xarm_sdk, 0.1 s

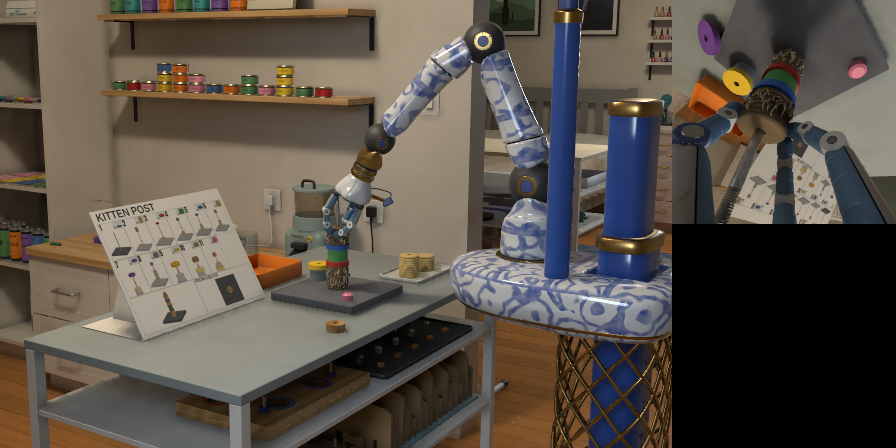R 505 150 177, 43 11 -90, -27 96 0, 37, tips 0 -58 150, 9 6 147, -9 7 147. Base. Camera -749 1999 620, 55 -81 -19, -83 -56 0
arm.set_servo_cartesian([505.0, 149.7, 176.9, -179.7, 26.2, -164.3])
arm.set_gripper_position(224)
arm.move_thumb(0.0, -58.1, 149.8)
arm.move_index(9.0, 5.5, 147.0)
arm.move_middle(-9.4, 6.8, 147.2)
base.move(0.0, 0.0, 0.0)

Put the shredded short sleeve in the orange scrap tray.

arm.set_servo_cartesian([505.1, 149.7, 177.7, -179.7, 26.2, -164.3])
arm.set_gripper_position(135)
arm.move_thumb(0.0, -51.1, 149.8)
arm.move_index(9.1, 5.4, 146.8)
arm.move_middle(-8.4, 2.8, 146.1)
base.move(0.1, 0.1, 0.0)
